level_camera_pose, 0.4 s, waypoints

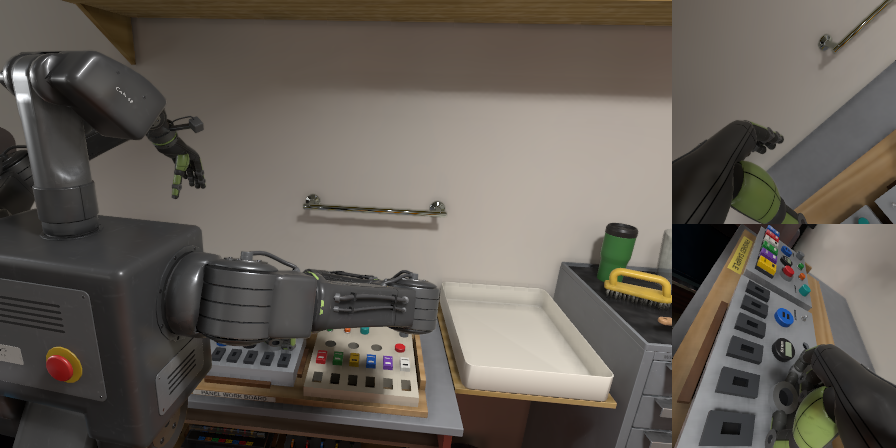R -132 626 898, 1 100 0, -90 1 44, 18, tips 17 23 107, 17 69 108, 6 45 63, -10 43 56, -22 42 51. L -366 254 1027, 0 100 0, -22 0 -98, 96, tips 15 12 123, 21 -106 124, 4 -106 125, -13 -107 122, -28 -104 102. Base. Camera 681, 1 31 95, 100 -3 0
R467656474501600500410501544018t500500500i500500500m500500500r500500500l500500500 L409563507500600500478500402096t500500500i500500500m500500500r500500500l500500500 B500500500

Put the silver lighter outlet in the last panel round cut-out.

R467656474501600500410501544025t500495500i499504500l501499501 L408564507
